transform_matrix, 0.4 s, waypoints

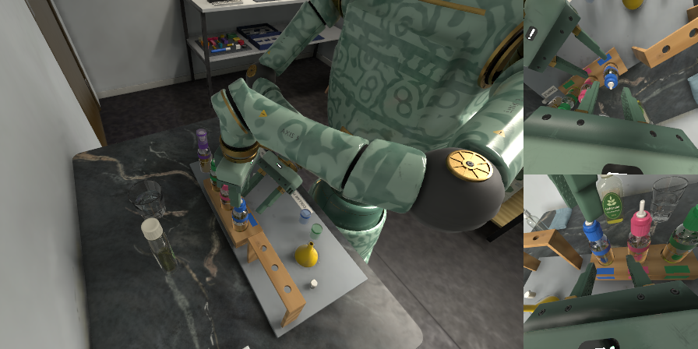R 457 32 86, 83 17 -53, 20 -98 0, 54. L 503 55 169, 0 0 -100, 71 70 0, 40. Base. Camera 645 370 607, -35 -57 -74, -88 47 6
right matrix: 0.516 0.197 0.834 0.457 0.102 -0.980 0.168 0.032 0.850 -0.002 -0.526 0.086; gripper: 0.054
left matrix: -0.700 0.714 0.004 0.503 0.714 0.700 -0.005 0.055 -0.006 0.000 -1.000 0.169; gripper: 0.040
base: 0.000 0.000 0.000

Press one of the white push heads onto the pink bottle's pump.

right matrix: 0.728 0.192 0.658 0.436 0.145 -0.981 0.126 -0.001 0.670 0.004 -0.742 0.077; gripper: 0.030
left matrix: -0.998 -0.062 -0.002 0.503 -0.062 0.998 -0.001 0.055 0.002 -0.001 -1.000 0.169
